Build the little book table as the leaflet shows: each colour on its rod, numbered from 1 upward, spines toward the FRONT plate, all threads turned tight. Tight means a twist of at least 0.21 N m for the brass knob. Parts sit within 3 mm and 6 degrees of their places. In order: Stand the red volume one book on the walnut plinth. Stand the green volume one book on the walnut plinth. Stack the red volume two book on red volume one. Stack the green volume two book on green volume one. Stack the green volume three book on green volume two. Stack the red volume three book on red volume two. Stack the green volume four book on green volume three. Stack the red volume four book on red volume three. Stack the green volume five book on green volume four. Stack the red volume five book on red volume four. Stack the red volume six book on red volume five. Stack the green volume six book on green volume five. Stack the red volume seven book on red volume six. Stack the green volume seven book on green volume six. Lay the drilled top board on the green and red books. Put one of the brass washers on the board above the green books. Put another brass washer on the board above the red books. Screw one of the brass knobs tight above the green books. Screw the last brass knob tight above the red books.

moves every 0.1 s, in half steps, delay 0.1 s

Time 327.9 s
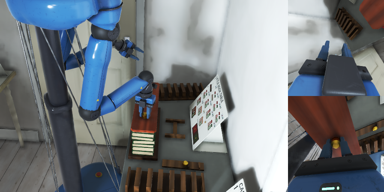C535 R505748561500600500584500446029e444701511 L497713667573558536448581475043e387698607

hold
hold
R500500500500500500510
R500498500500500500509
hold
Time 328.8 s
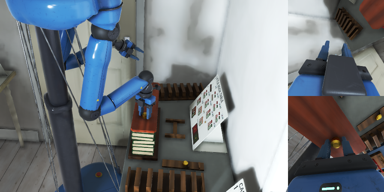C535 R505748561500600500582500442038e444701511 L497713667573558536448582475043e387698607

R500500500500456500500
R500500500500420500500
R500500500500404500500
R500500500500402500500
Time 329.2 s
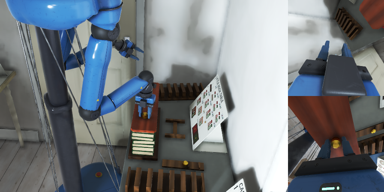C535 R505748561500600500599500490038e444701511 L497713667573558536448581475043e387698607

R498500501500400500500
R498500501500400500500
R500498500500402500500
R500498500500402500500
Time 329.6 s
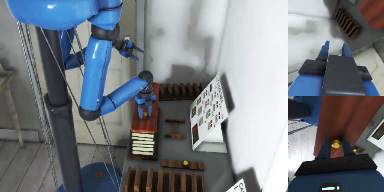C535 R505748561500600500573500569038e444701511 L497713667573558536448581475043e387698607

R500500500500400500500
R500500500500400500500
R500500500500400500500
R500500500500402500500
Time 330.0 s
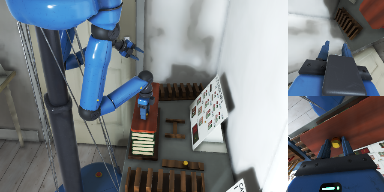C535 R505748561500600500514500599038e444701511 L497713667573558536448581475043e387698607

R500500500500402500500
R500500500498402501500
R500500500498400501500
R500498500500400500500
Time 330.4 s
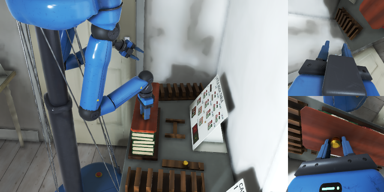C535 R505748561500600500434500575038e444702511 L497713667573558536448581475043e387698607

R500498500500402500500
R500500500500402500500
R500500500500400500500
R500500500500400500500
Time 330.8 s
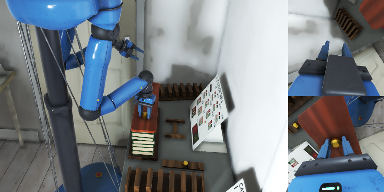C535 R505748561500600500402500518038e444701511 L497713667573558536448582475043e387698607

R500500500500402500500
R500500500500402500500
R500500500500400500500
R500500500500400500500
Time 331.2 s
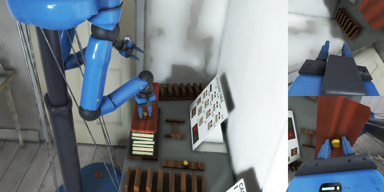C535 R505748562500600500422500437038e444701511 L497713667573558536448581475043e387698607

R500498500500400500500
R500498500500402500500
R500500500500402500500
R500500500500400500500
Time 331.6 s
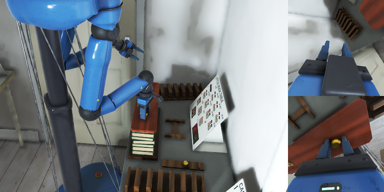C535 R505748562500600500478500402038e444702511 L497713667573558536448581475043e387698607

R500500500500400500500
R500500500500408500500
R500500500500444500500
hold
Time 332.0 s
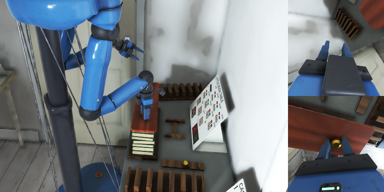C535 R505748562500600500539500408038e444702511 L497713667573558536448581475043e387698607

R500498500500498500500
R500498500500500500492
hold
hold
R499500498500500500492
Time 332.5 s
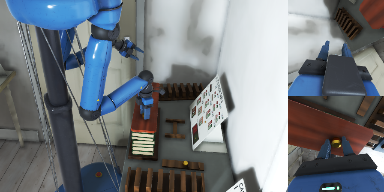C535 R505748561500600500541500409030e444702511 L497713667573558536448581475043e387698607

hold
R498500501500500500492
R498500501500508500500
R498500501500542500500
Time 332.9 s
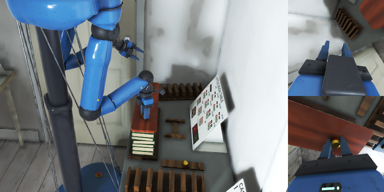C535 R505748561500600500540500408029e444702511 L497713667573558536448581475043e387698607

R498502501500578500500
R498502501502594499500
R498502501502596499500
R498502501500596500500
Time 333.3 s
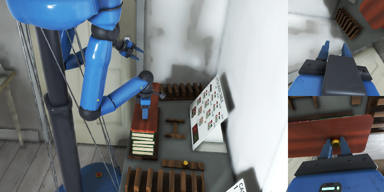C535 R505748561500600500483500401029e444701511 L497713667573558536448581475043e387698607

R498502501500598500500
R498502501500598500500
R499502503500598500500
R499502503502598499500
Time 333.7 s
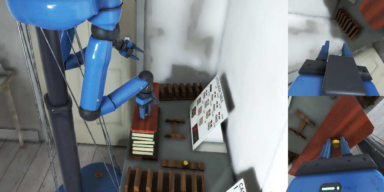C535 R505748561500600500421500439029e444701511 L497713667573558536448581475043e387698607

R499502503502598499500
R499502503500598500500
R499502503500598500500
R499502503500598500500
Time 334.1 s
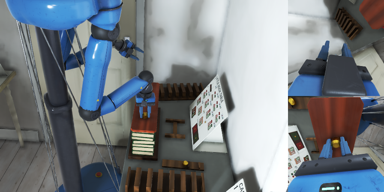C535 R505748561500600500400500508029e444702511 L497712667573558536448582475043e387698607

R501502502502600499500
R501502502502600499500
R501502502500592500500
R501502502500558500500
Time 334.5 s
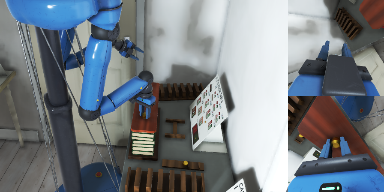C535 R505748561500600500431500573029e444701511 L497712667573558536448582475043e387698607

hold
hold
hold
R498502501500540500500
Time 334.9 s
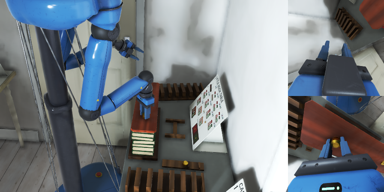C535 R505748561500600500444500583029e444701511 L497713667573558536448582475043e387698607

R498502501500578500500
R498500501500590500500
R498500501500590500500
R498500501500590500500
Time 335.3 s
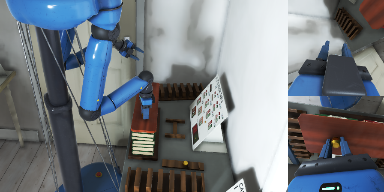C535 R505748561500600500494500600029e444701511 L497713667573558536448581475043e387698607

R499500503502590499500
R499500503500590500500
R499500503500584500500
R499500503500554500500
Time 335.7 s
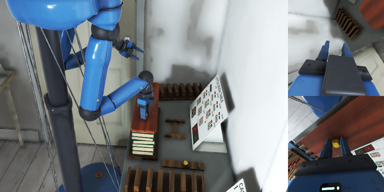C535 R505748561500600500557500582029e444702511 L497712667573558536448582475043e387698607

R500500500502522499500
hold
hold
R500500500500500500513
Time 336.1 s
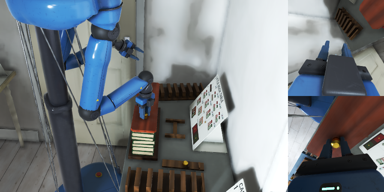C535 R505748561500600500569500572029e444701511 L497713667573558536448581475043e387698607

hold
hold
hold
hold
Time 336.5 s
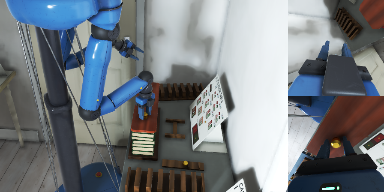C535 R505748561500600500569500572042e444701511 L497713667573558536448581475043e387698607

hold
R500498500
R500492500
R500484500
R502480499
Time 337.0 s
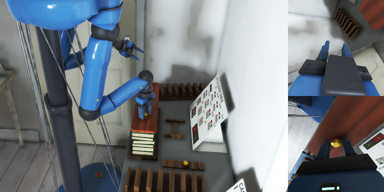C535 R505746561500600500569500572042e444701511 L497713667573558536448582475043e387698607

R505480497
R517478489
R533476477500498500500
R553486462500492500500
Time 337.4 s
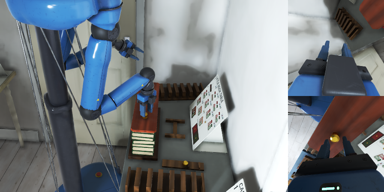C535 R509741559500600501569500573042e445702515 L497713667573558536448582475043e387698607

R571502454500488500500
R577520448498484501500
R577532448497482499500
R573544450499478498500
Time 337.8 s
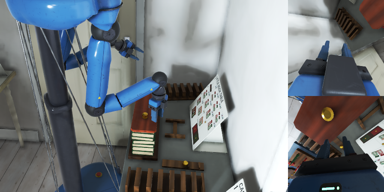C535 R527746546500600501558499581042e451704524 L497713667573558536448581475043e387698607

R570554452499474498500 L503498501
R566560454497474499500 L507490505
R564566457497472499500 L516478510503502496500
R559572462499472498500 L531460518505502493500
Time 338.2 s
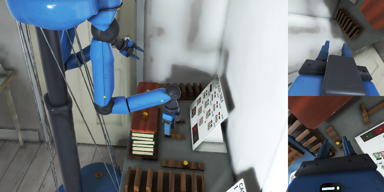C535 R540758537500600500543500590042e461705528 L499710668574557536449582476043e389699608

R555576463499472498500 L544444525506500490500
R554578464500470500500 L553432530505500488500
R551580468500470500500 L556428532507500487500
R546578471499472498500 L554430531508500489500
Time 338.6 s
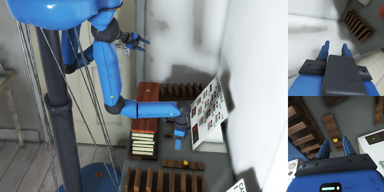C535 R553778528499600501520500598042e473705528 L511694675579548538457588480043e402704616

R540570473499474498500 L546438526506500490500
R529552481499480498500 L534454519505500493500
R517534489499488498500 L520472513504500494500
R506516495 L507486505
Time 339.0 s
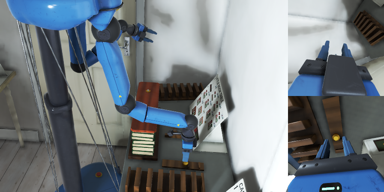C535 R559788525499600500507500600042e483703527 L518686679581543540461590483043e412705622

hold
hold
hold
R501512502
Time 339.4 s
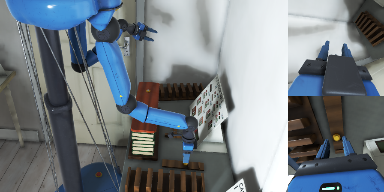C535 R559788524500600500507500600042e483703527 L518685679582542540461591483043e413705622

R504524503
R503532501500498500500
R501536502
R500534500
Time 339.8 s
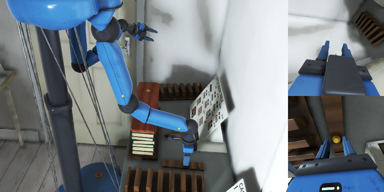C535 R559796525500600500506500600042e487703527 L518685679582542540461591483043e413705622

R500526500
R498516501
R500508500
hold
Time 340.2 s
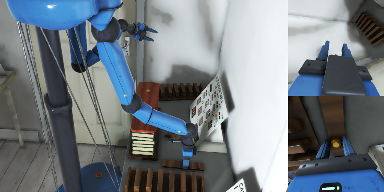C535 R559799525500600500506500600042e489702527 L518685679582542540461591483043e413705622

R500500500
R500500500500500500492
hold
hold
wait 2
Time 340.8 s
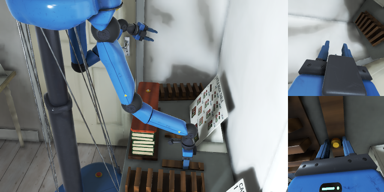C535 R559799525500600500506500600034e489702527 L518685679582542540461591483043e413705622

R500498500500500500492
hold
R500500500500500500492
hold
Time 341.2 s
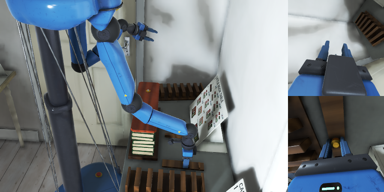C535 R559799525500600500506500600029e489702527 L518685679582542540461591483043e413705622

hold
R500498500
R500494500
R498488501
R500476500
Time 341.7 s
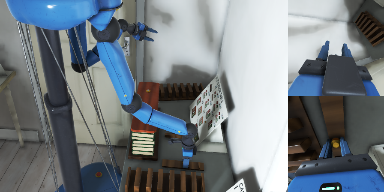C535 R559798525500600500506500600029e488702527 L518685679582542540461591483043e413705622

R500466500
R498456501
R498454501
R500470500
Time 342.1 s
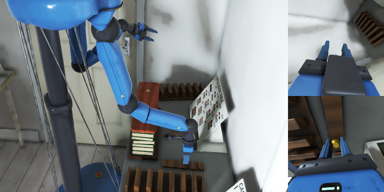C535 R559789525500600500506500600029e484703527 L518685679582542540461591483043e413705622

hold
hold
hold
R499492507500496500500
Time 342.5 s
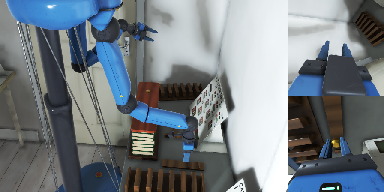C535 R559788525500600500506500600029e484703527 L518685679582542540461591483043e413705622

R496482515499488498500
R492470529500478500500
R490460538500470500500
R488456544500464500500
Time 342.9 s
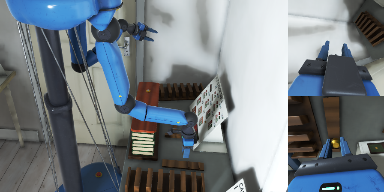C535 R558782531501600500490500600029e480704529 L518685679582542540461591483043e413705622

R487456547500462500500
R486458547501464502500
R485458550501464502500
R485460550500462500500
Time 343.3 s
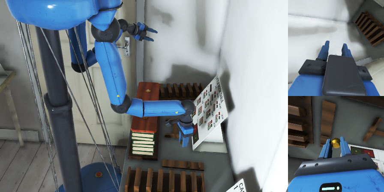C535 R555771543500600500459501591029e476705530 L518685679582542540461591483043e413705622

R483462551500462500500
R481462552501464502500
R481462552501462502500
R481464552500462500500
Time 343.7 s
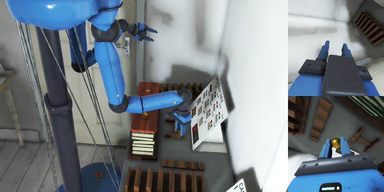C535 R551764553500600500437500578029e474705531 L518685679582542540461591483043e413705622

R479468553500464500500
R478470554501464502500
R478470554501462502500
R478470554500462500500
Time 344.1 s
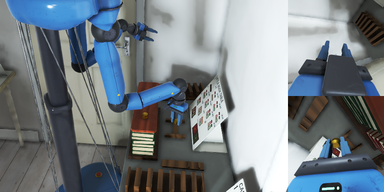C535 R546757565500600499417500556029e474705532 L518685679582542540461591483043e413705622

R475472553500464500500
R473474554503464501500
R473476554503462501500
R473476554500462500500
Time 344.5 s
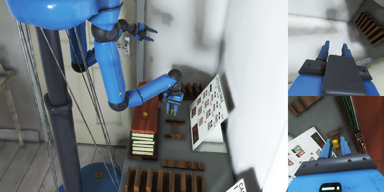C535 R541751577501600500405500530029e474705534 L518685679582542540461591483043e413705622

R472478552500464500500
R470480551501464502500
R470482551501462502500
R470482551500462500500
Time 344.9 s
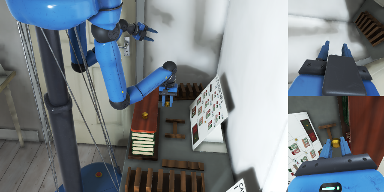C535 R534747589500600500400500502029e475704537 L518685679582542540461591483043e413705622

R468484552500464500500
R467486550500464500500
R468488547500462500500
R467490546501462502500
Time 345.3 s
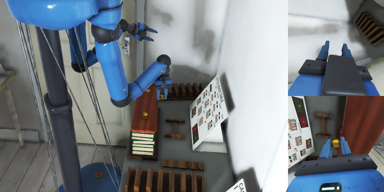C535 R527744600501600499404501473029e476704541 L518685679582542540461591483043e413705622

R465492546501464502500
R465492546500464500500
R464492545500462500500
R465496542501462502500
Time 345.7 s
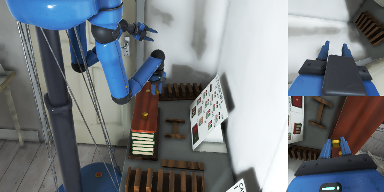C535 R518742612500600499418500443029e476703546 L518685679582542540461591483043e413705622

R465496542501464502500
R464498540500464500500
R463500538500462500500
R465502538502464499500
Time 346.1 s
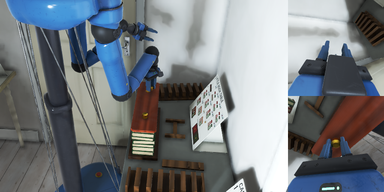C535 R511742620500600499434500424029e476702551 L518685679582542540461591483043e413705622

R470502533502468499500
R476502523501476502500
R485500514501484502500
R493498508500492500500
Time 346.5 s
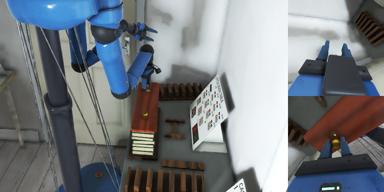C535 R506743625500600500451500413029e475701553 L518685679582542540461591483043e413705622

hold
hold
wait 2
R508504494
R515508490
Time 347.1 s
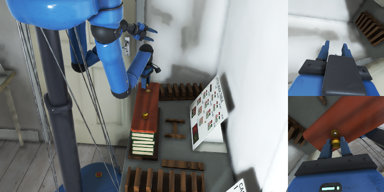C535 R506743626500600500451500413029e475701553 L518685679582542540461591483043e413705622

R518508491501500502500
R514508493
R509506496
R504504498
